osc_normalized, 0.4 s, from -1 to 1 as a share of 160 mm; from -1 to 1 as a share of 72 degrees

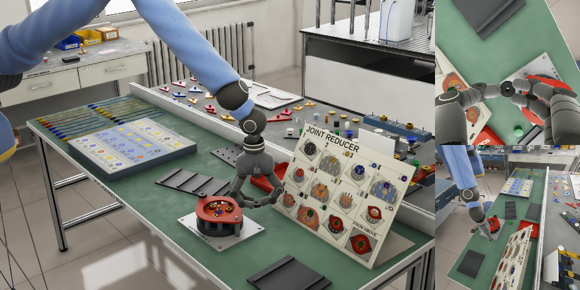R 96 -1069 116, 0 -2 -100, -29 96 -1, 19, tips 0 -24 159, 15 18 160, -15 17 160. Base. Camera -1157 -1422 905, 85 32 -41, 32 -94 -6

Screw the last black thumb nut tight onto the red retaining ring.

[-0.094, 0.316, -0.118, 0.001, 0.000, 0.108, 0.94, 0.000, 0.000, 0.000, 0.000, 0.006, 0.000, 0.000, 0.000, 0.000, 0.000, 0.000, 0.000]
